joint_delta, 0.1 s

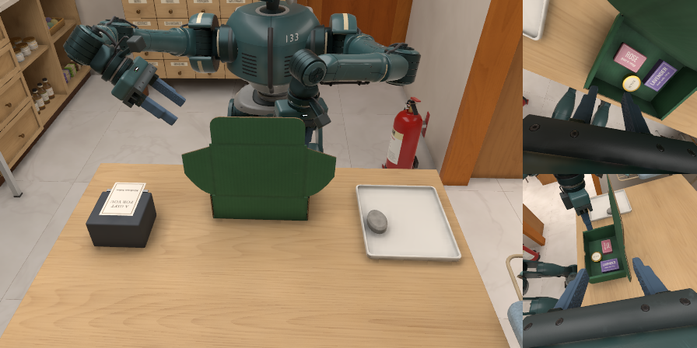R joints 115 35 -98 50 -32 90 -67, 574 -175 282, 1 76 -65, 100 0 2, 69. L joints 102 22 -83 76 -75 101 -106, 504 80 146, -7 -9 -99, 29 -95 7, 38. Torso joints 279. Base. Camera 1361 76 742, -78 -7 -62, -8 100 -2

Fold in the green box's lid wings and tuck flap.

R484414509397495506483460 L515543517431534530555486 B500500500
